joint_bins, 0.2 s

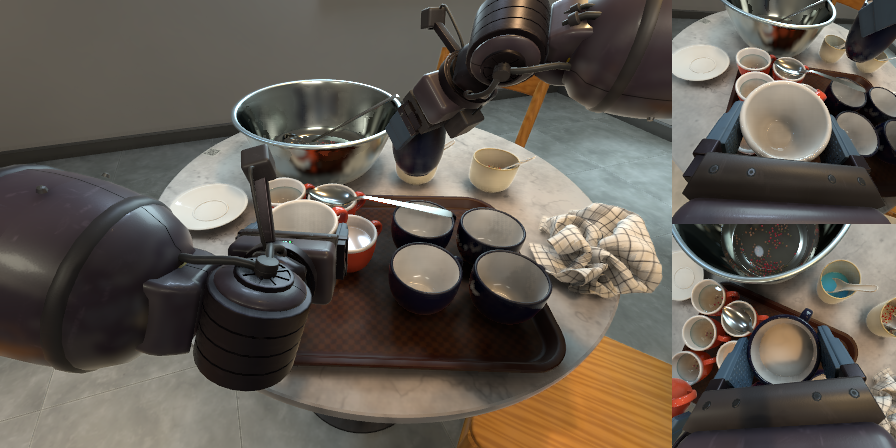R joints 107 88 -66 117 -113 60 46, 767 -259 208, 61 14 -78, 29 -96 6, 75. L joints 119 43 -92 131 11 -90 -76, 632 -55 151, 86 -32 -40, -35 -94 1, 85. Torso joints 83. Camera 333 -21 426, 74 -19 -65, -25 -97 0

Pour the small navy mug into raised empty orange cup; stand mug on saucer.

133 116 131 120 153 125 84 177 128 140 128 131 128 137 126 203 128
